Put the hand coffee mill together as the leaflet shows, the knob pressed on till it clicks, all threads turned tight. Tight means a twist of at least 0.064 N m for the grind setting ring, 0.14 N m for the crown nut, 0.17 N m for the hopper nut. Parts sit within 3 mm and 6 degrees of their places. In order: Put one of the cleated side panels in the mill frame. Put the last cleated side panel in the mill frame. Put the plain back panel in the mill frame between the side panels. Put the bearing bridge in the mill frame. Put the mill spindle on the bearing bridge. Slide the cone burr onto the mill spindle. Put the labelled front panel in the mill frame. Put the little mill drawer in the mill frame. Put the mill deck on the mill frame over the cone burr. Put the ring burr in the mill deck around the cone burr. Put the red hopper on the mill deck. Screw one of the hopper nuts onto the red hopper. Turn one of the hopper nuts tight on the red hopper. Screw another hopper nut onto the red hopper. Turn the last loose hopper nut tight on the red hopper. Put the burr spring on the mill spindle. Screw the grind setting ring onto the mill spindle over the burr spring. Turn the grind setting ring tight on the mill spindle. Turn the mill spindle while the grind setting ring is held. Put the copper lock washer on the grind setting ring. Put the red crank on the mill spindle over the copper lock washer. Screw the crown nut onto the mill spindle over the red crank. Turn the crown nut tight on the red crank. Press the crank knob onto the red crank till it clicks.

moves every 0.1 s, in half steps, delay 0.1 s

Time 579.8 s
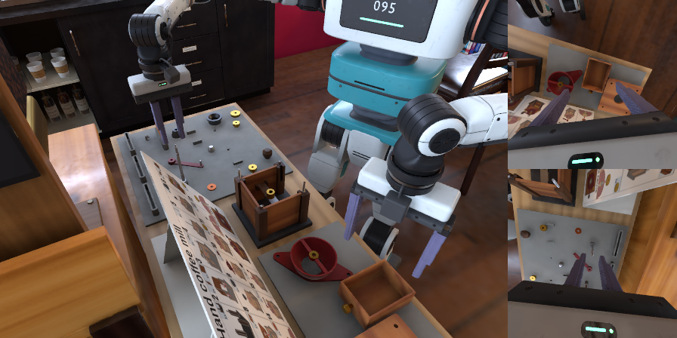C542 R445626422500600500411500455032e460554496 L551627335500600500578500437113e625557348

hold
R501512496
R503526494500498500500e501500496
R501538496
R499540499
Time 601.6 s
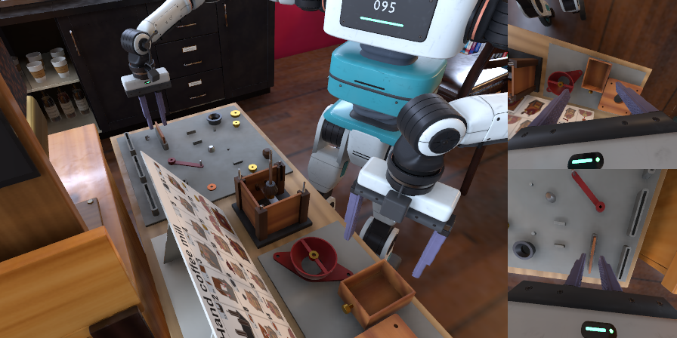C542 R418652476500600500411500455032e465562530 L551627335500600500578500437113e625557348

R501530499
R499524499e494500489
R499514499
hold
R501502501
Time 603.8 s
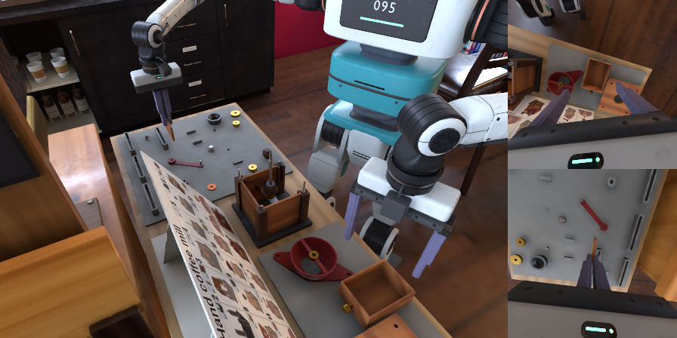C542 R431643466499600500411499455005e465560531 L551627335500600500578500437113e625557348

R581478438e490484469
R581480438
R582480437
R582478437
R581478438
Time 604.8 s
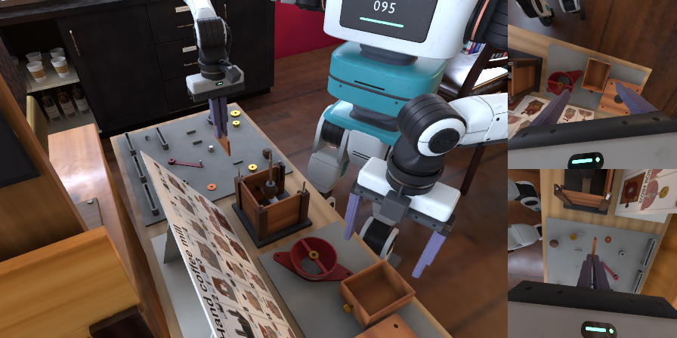C542 R476631431499600500410499455005e460552503 L551628335500600500578500437113e625557348

R581480438
R581480438e518482411
R581478438e524478414
R580476435
R579478437
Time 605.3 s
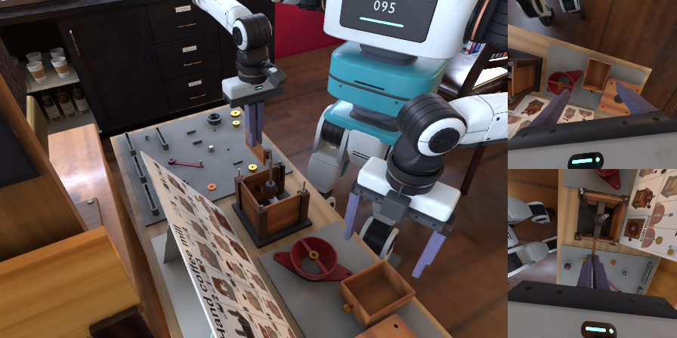C542 R499625414499600500411500455005e464548479 L551627335500600500578500437113e625557348

R574480443
R563486452
R542500468
R522512485
R507510495
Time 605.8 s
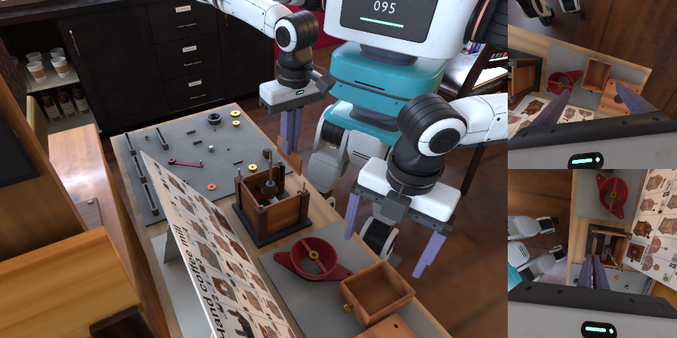C542 R517621400499600500411500455005e473546460 L551627335500600500578500437113e625557348

R501504499
hold
hold
R499514501
R499530501
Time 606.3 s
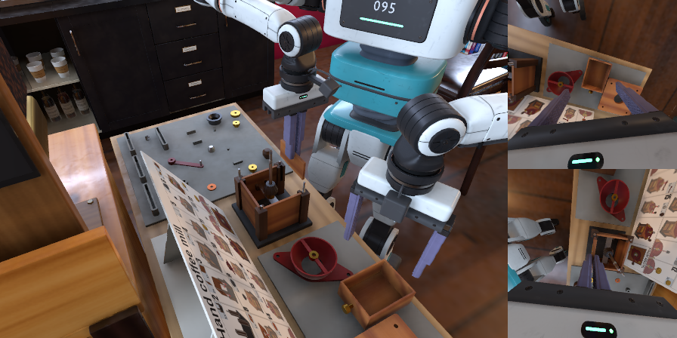C542 R518623399500600500411500455005e474546459 L551627335500600500578500437113e625557348

R499538501
R500538500500502500500
R500530500
R500518500
hold
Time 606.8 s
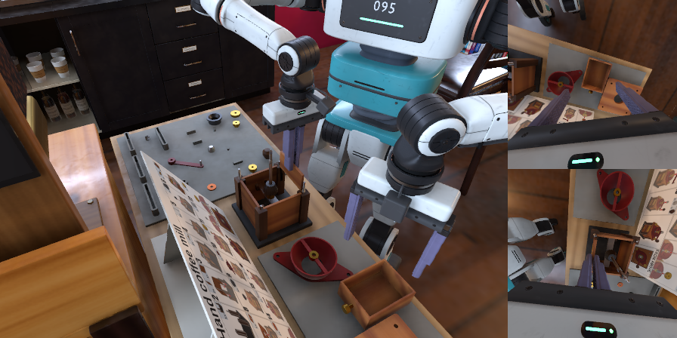C542 R518632399500600500410500456005e474551458 L551627335500600500578500437113e625557348

hold
hold
hold
R499516499
R499532499
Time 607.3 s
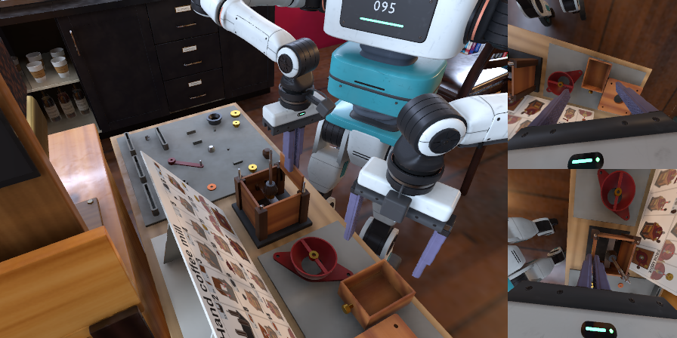C542 R518633399500600500410500456005e473551458 L551627335500600500578500437113e625557348

R500544500e503512494
R499548499499500501500e503514494
R499538499
R497522500
R497510500
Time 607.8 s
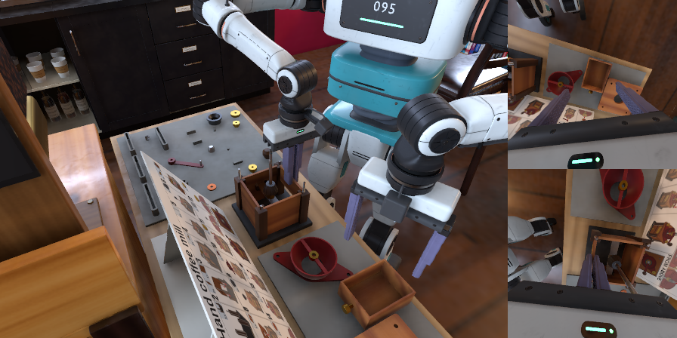C542 R518644399500600500410500456005e474556457 L551627335500600500578500437113e625557348

R499504499
hold
hold
R499504499500500500511 L497510497501506499500
R499500499 L493520493501512499500
R499486499 L488534489503520497500
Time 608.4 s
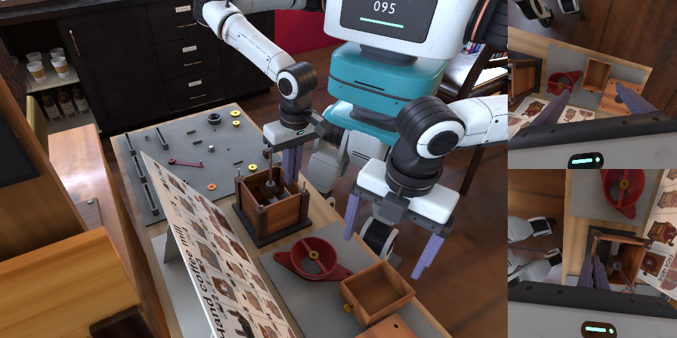C542 R518644399500600500410500456005e474556457 L551629335500600501576500435113e624558348

R499466499 L487546485501526496500
R499440501 L485554484503532494500
R500422506501500501540 L484558482504534496500
R499406504500498500540 L485556484504532496500
R495398509500498500540 L488550486503526497500
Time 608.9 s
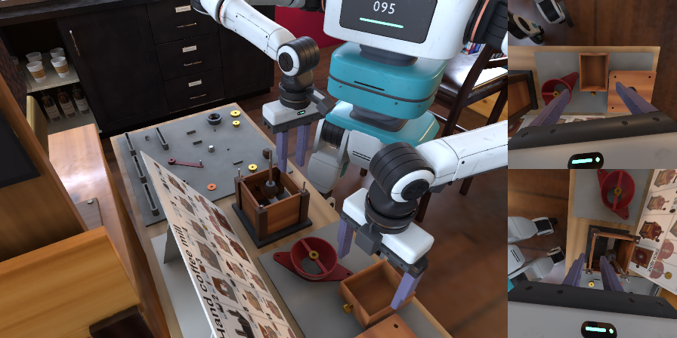C542 R517630400499600500410499455048e474550459 L547643331506600504555500417113e615564350

R488404525500496500526 L491540492501516499500
R479424541501492501500 L496532496499508499500
R465472563503486500500 L499516499
R454516583503482500500
R451538590501480499500e459520595 L499500499
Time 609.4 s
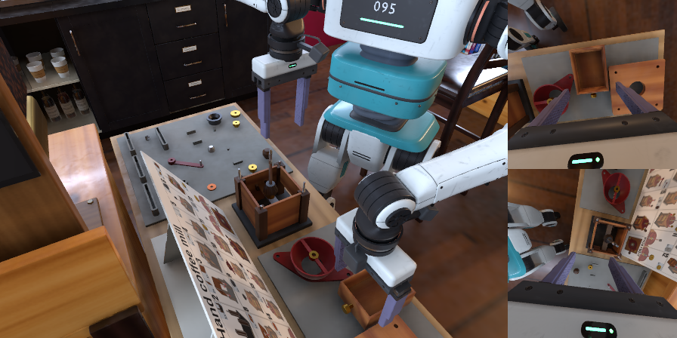C542 R511612411499600500415499448082e469541470 L545651329508600504545500411113e609569352

R450542587500480500500
R450542587501482501500
R452540589503482500500
R452540589503480500500
R451540590503480500500
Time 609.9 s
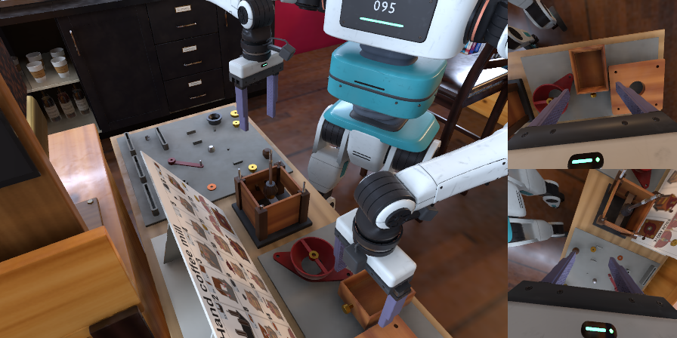C542 R497623435500600499426499433082e461549498 L545651329508600504545500411113e609569351

R450540587501482501500
R450540587501482501500
R452540589503480500500
R452540589503480500500
R450540587501482501500
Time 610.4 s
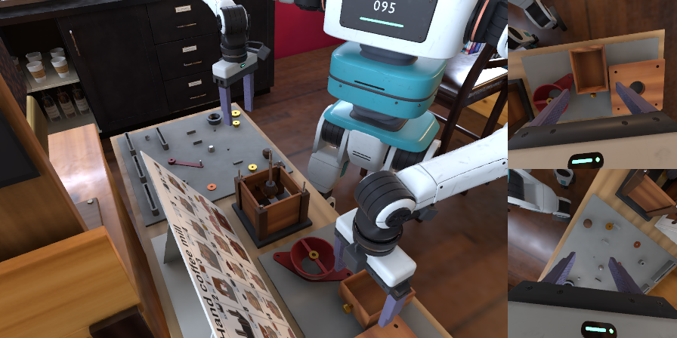C542 R484635460500600500440500420082e465558530 L545651329508600504545500411113e609569351

R450540587500482500500
R452540589500480500500
R451540590501480501500e564514572
R450540587501480501500e562518559
R450540585501482501500
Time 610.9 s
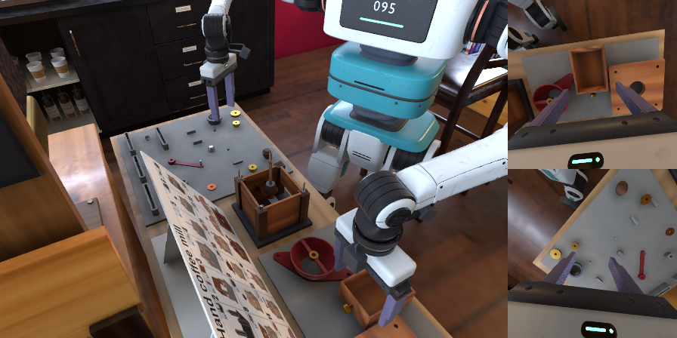C542 R470646485500600500455500410082e482564556 L545651329508600504545500411113e609569351

R456538581501482501500
R461534573501484501500
R475530545501490501500
R488528519
R495518506
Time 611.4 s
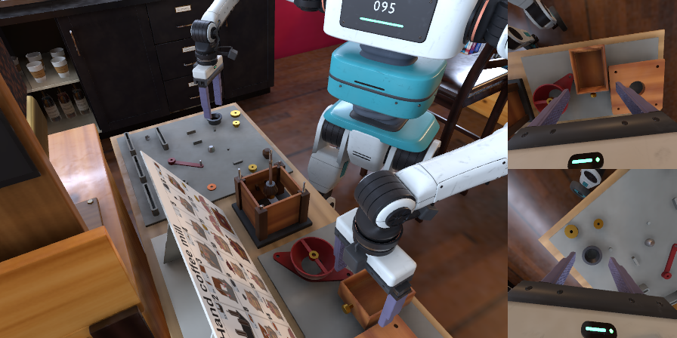C542 R460656502500600500468500405082e494565565 L545651329508600503545500411113e609569351

hold
hold
hold
hold
L500510500501502501500
L499520501
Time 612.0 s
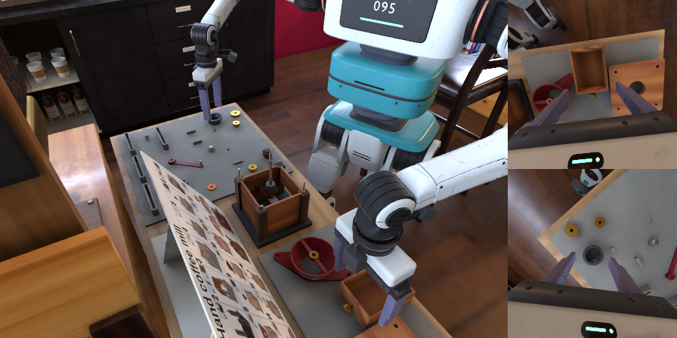C542 R460657503499600500468500405082e493564565 L545651329507600504545500411113e609569351

L500528500
L500530500
L500524500
L500514500
hold
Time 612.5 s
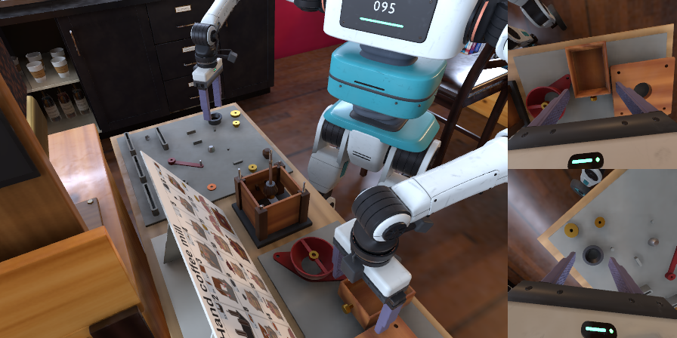C542 R460657502499600500468500405082e493564565 L545658329507600504545500411113e608572352

L499502501
L499500501500500500460
L500500500500500500460
L500500500500500500460
hold
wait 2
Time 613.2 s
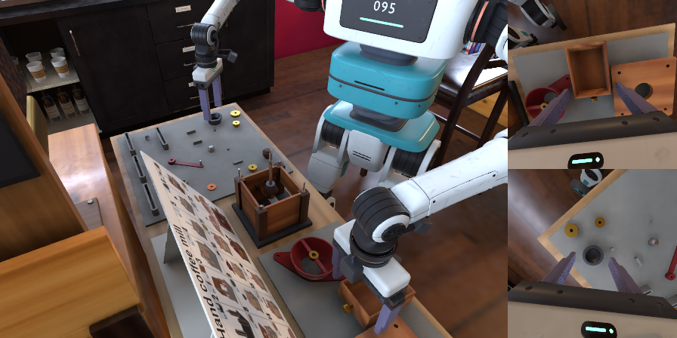C542 R460657502499600500468500405082e493564565 L545658329507600504545500411113e608573352

L500500500500500500460
L500500500500500500460
L500500500500500500490
L500500500500500500490
L500500500500500500490
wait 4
L504486504500498500500
L508472510499492501500
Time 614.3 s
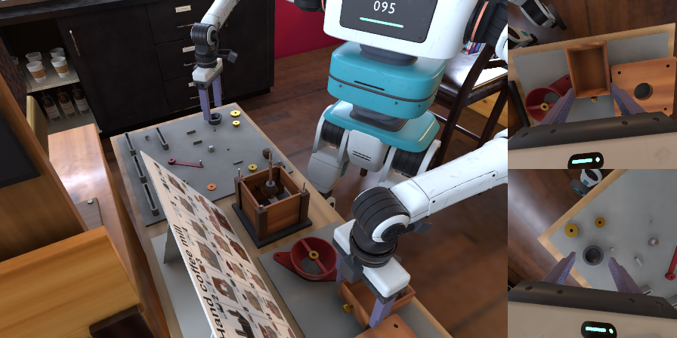C542 R460657502499600500468500405082e493564565 L545658329507600504545500411086e608573352

L515470525497482500500
L526478540499472499500
L531488547499466499500
L529494548499462501500
L528496550499462501500
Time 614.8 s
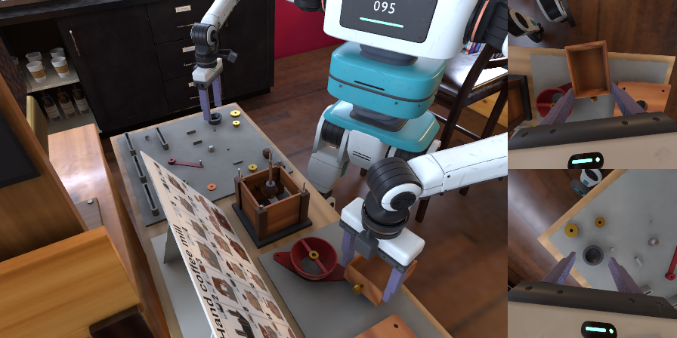C542 R460657502499600500468500405082e493564565 L551653339506600502565498424086e618569349

L528498550499462499500
L525500547499462499500
L523500546500462500500
L521500546500462500500
L519500544499462501500e517494499
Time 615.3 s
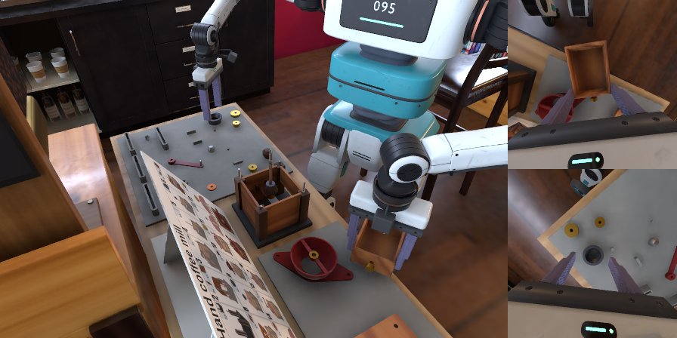C542 R460657502499600500468500405082e493564565 L558652352504600502588497452086e628569348

L516500545499462501500
L516500545500462500500
L515500543500462500500
L512500540499462501500
L510500539500462500500
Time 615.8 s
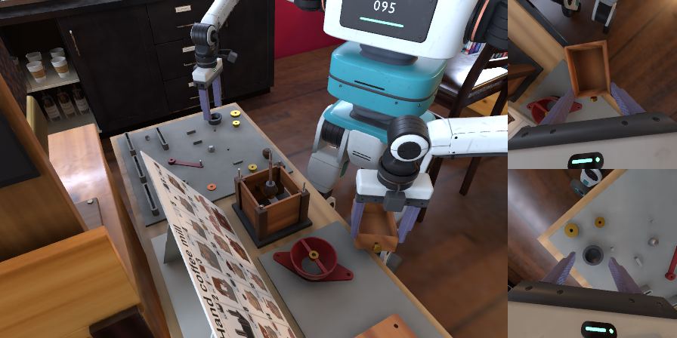C542 R460657502499600500468500405082e493564565 L562652364502600501599498487086e632568348

L508500539500462500500
L505500539500462500500
L505500539499462501500
L503500538499462501500
L500500535501462501500
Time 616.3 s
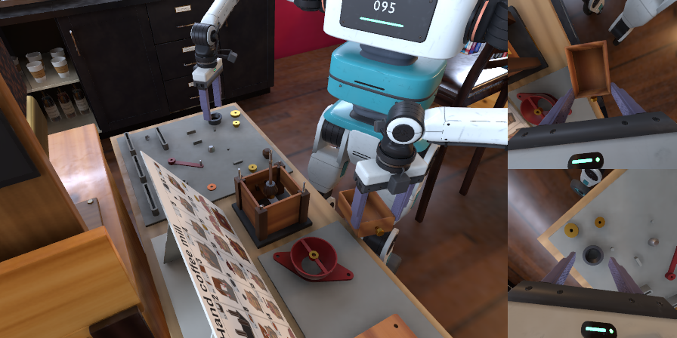C542 R460657502499600500468500405082e493564565 L564653375501600500597499524086e632570348

L499500534501462501500
L499500534499462501500
L496500534499462501500
L494500533501462501500
L492500530501462501500e480502501
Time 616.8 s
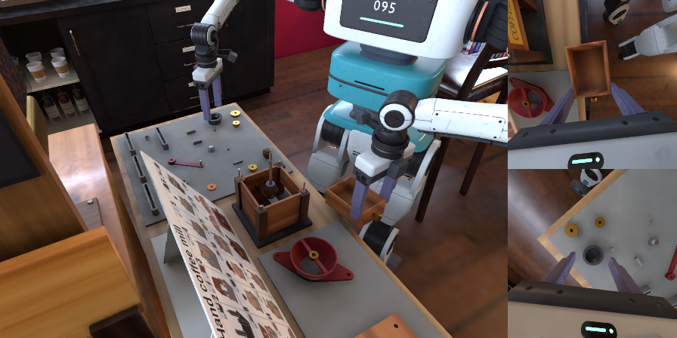C542 R460657503499600500468500405082e493564565 L563653384499600500582501558086e629573349

L489500530500462503500e476504503
L489500530500462503500
L489500530500462503500
L486500528500462503500
L486500528500462503500
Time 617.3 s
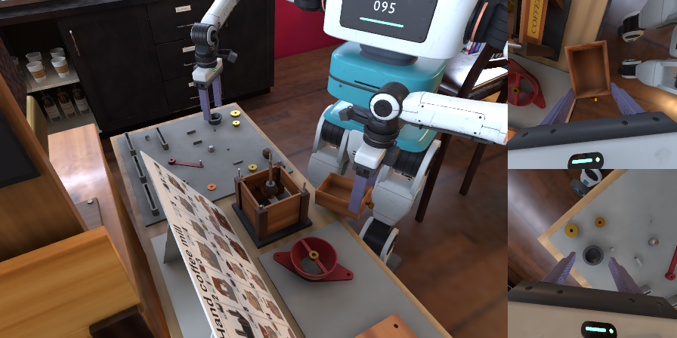C542 R460657502499600500468500405082e493564565 L560653392497600499555502583086e623575350

L486500528500462503500
L484500529500462503500
L484500529503462503500
L486502528503462503500
L486502528500462503500
